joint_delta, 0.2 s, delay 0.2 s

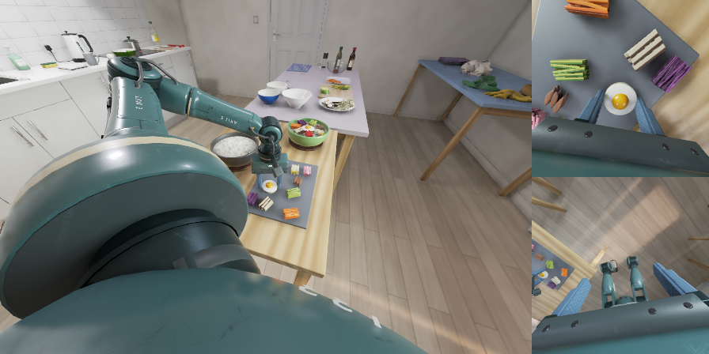R joints 134 23 -103 88 -50 97 -117, 410 -73 350, 0 0 -100, 0 -100 0, 110. L joints -30 102 8 117 -91 65 -95, 347 407 21, 1 0 -100, -81 59 -1, 54. Torso joints 350. Base. Head 53 43. Camera 79 67 463, 44 59 -68, 80 -60 0

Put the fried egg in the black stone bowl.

R500500500499500501500500 L677453425506515609518499 B500500500
